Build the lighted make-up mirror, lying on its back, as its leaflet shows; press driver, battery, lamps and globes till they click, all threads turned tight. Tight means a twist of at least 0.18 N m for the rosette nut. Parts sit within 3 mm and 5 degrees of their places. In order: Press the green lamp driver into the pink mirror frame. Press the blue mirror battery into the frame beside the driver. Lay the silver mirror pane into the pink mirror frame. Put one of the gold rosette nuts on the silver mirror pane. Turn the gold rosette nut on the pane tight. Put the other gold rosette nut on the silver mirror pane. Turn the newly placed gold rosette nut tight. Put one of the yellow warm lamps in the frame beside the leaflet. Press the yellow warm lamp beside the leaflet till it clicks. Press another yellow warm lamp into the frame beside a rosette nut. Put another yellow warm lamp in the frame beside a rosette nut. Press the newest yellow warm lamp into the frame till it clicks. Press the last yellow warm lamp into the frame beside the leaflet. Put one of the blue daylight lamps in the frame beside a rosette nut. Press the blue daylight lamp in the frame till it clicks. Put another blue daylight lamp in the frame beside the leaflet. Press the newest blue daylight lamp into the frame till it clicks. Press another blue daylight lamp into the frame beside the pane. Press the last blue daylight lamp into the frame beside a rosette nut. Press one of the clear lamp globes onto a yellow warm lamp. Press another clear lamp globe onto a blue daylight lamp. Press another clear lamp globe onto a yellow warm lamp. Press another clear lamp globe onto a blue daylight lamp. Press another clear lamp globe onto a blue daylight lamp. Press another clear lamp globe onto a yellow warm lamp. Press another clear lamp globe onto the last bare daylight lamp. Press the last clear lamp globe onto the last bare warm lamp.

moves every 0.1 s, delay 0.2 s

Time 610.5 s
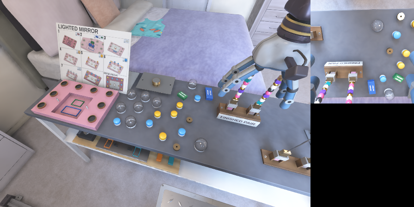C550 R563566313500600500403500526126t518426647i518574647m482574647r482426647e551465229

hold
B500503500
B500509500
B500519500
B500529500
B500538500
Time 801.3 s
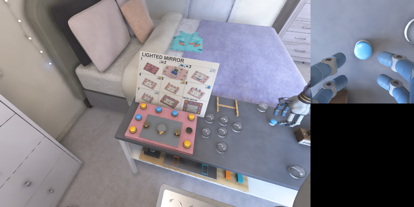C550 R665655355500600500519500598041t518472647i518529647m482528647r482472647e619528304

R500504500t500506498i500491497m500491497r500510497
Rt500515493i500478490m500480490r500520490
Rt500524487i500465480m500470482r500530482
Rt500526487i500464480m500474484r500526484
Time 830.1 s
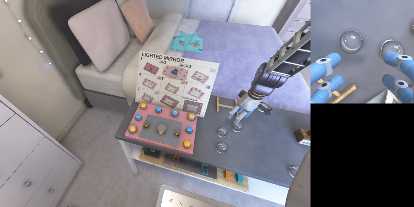C550 R603642348499600500417499444057t518463646i518537646m482537646r482463647e584499304

hold
hold
hold
R500513498t500501500i500498500m500498500r500502500
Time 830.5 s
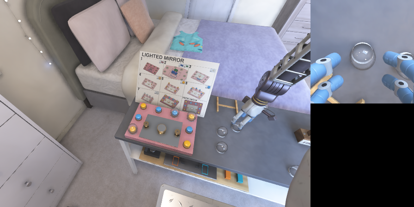C550 R608648347500600500417500444057t518463646i518537646m482537646r482463647e589503307

R500526497t500505500i500495500m500495500r500505500
R500527498t500508500i500492500m500492500r500509500
R500519499t500510500i500489500m500489500r500511500
R500510500t500511500i500489500m500489500r500511500
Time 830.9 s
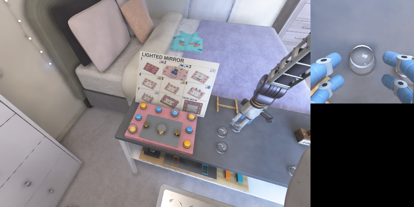C550 R608652346500600500417500444056t518464646i518536646m482536646r482464647e590507309

Rt500509498i500486497m500486497r500514497
Rt500499500i500499500m500499500r500501500
Rt500506498i500490497m500490497r500511497
R500500500t500521492i500472488m500472488r500530487
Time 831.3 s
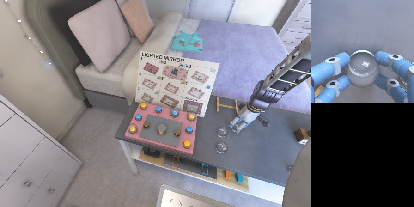C550 R608659346500600500417500444031t518477646i518524646m482524646r482476647e592511312

R500498500t500533484i500456474m500456474r500546473
R499489500t500534482i500453471m500454471r500548469
R495477500t500530485i500456475m500457475r500544474
R483467498t499527487i500459478m500460478r500541477
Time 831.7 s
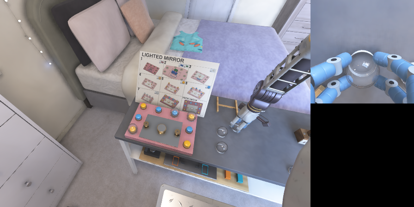C550 R608659346500600500417500444028t519479645i518522646m482522645r482478646e592510311

R469463497t499525489i500462480m500463481r500538480
R455469495t499523490i500464482m500465483r500536481
R445480494t499522491i500465484m500467484r500535483
R440491493i500466484m500468485r500534484
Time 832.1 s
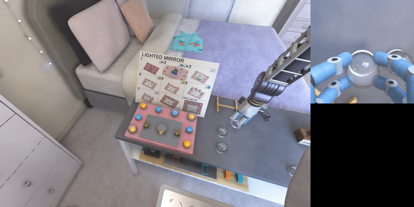C550 R601646345500600500417500444027t520480645i518522645m482521645r482479646e584500306

R439497493t499521491i500467485r500533484
R439500494m500469486
R439501494t499520492i500468486r500532485
R440504493m500470487
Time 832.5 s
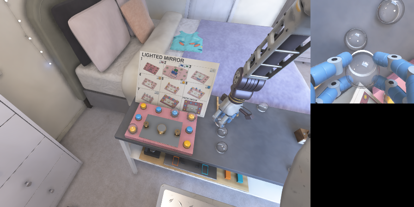C550 R576641342500600500417500444027t520479645i518522645m482521645r482478646e568493304

R444506493
R456508495i501469486m501470487r501531486
R469507496
R484504498
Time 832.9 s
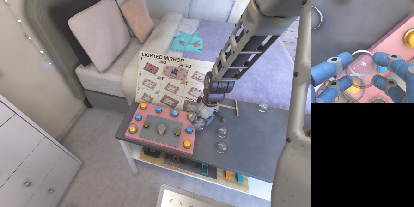C550 R551642339501600500417500444027t519479645i518522646m482521645r482478646e552492305

hold
Rt499519492m501471487r501530486
R500500500i501470487
R500502500
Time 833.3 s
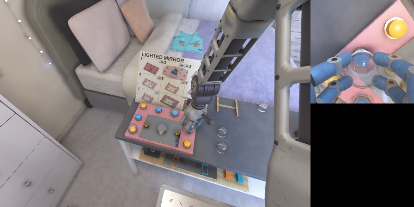C550 R542644338500600500417500444027t519479645i518522646m482521645r482478646e546493306

R501511500i501469486m501470487r501531486
R502519501
R501519501
R500513500
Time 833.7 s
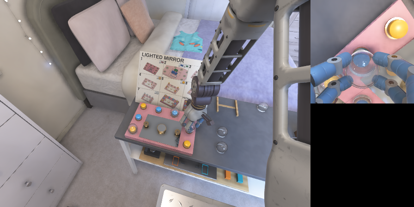C550 R543646338500600500417500444027t519479645i518522646m482522645r482478646e546494307

R500507500
hold
hold
hold
